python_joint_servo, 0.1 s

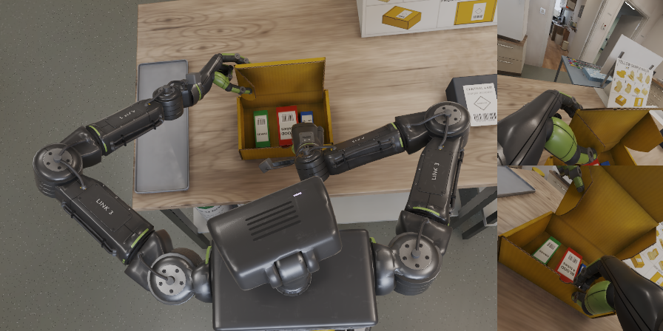R joints 79 26 -99 130 33 -96 104, 387 -37 923, 8 1 -100, 100 1 8, 0, tips 15 40 124, 25 52 124, 7 52 124, -10 43 56, -22 42 51. L joints 106 50 -125 104 23 0 143, 544 85 1040, 0 -86 -51, -100 0 0, 49, tips 15 -4 125, 24 -70 125, 6 -67 126, -10 -40 66, -22 -39 60. Torso joints 436. Base. Camera -87 -12 2179, 32 8 -94, -4 -99 -10
right.servo_j([1.384, 0.461, -1.735, 2.277, 0.576, -1.674, 1.821])
right.gripper.move(0.000)
right.move_thumb(0.015, 0.040, 0.124)
right.move_index(0.025, 0.052, 0.124)
right.move_middle(0.007, 0.052, 0.124)
right.move_ring(-0.010, 0.043, 0.056)
right.move_little(-0.022, 0.042, 0.051)
left.servo_j([1.848, 0.871, -2.173, 1.808, 0.402, -0.009, 2.492])
left.gripper.move(0.049)
left.move_thumb(0.015, -0.004, 0.125)
left.move_index(0.024, -0.070, 0.125)
left.move_middle(0.006, -0.067, 0.126)
left.move_ring(-0.010, -0.040, 0.066)
left.move_little(-0.022, -0.039, 0.060)
torso.move(0.436)
base.move(0.000, 0.000, 0.000)

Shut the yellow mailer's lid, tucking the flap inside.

right.servo_j([1.366, 0.460, -1.758, 2.257, 0.558, -1.658, 1.820])
right.move_thumb(0.020, 0.077, 0.103)
right.move_index(0.019, 0.035, 0.116)
right.move_middle(0.005, 0.035, 0.114)
right.move_ring(-0.010, 0.044, 0.055)
left.servo_j([1.847, 0.868, -2.172, 1.804, 0.403, -0.009, 2.493])
left.gripper.move(0.044)
left.move_thumb(0.015, -0.006, 0.125)
left.move_index(0.024, -0.065, 0.125)
left.move_middle(0.006, -0.061, 0.126)
left.move_little(-0.021, -0.039, 0.060)
